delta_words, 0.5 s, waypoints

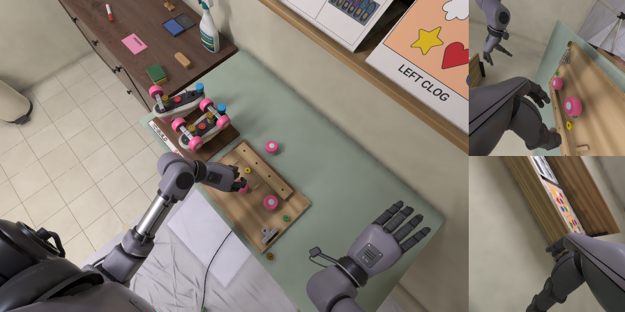R 369 570 44, 82 44 37, 18 -80 57, 96, tips 15 -12 123, 26 105 124, 5 106 125, -16 106 122, -40 102 103. L -11 745 216, 37 81 46, -84 7 54, 60, tips 15 -9 124, 24 -84 125, 5 -84 125, -11 -40 66, -27 -38 59. Base. Head 33 69. Camera 869, 0 93 36, 100 0 0

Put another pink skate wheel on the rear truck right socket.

R right 0t500500500m500500500r500500500 L right 24 down 62 near 25 tipaway 17 cw 14 tipright 9 open 1t500500500i500501500m500501500r500499499l500500500 B500500500 E499500
